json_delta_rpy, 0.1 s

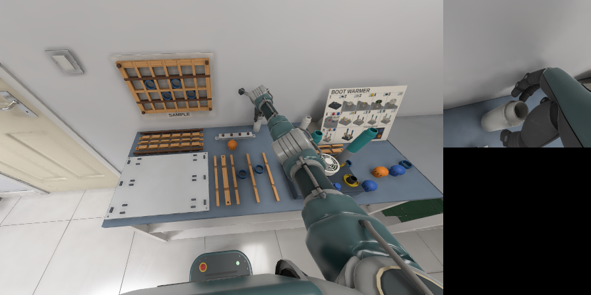R 777 -286 105, 0 0 -100, 72 -70 0, 52, tips 15 13 124, 24 80 125, 6 81 125, -10 40 66, -21 39 60. Base. Camera 131 -10 668, 62 -6 -78, -9 -100 0

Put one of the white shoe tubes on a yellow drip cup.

{"arm": {"position": {"x": -0.1, "y": -0.2, "z": -2.2}}}
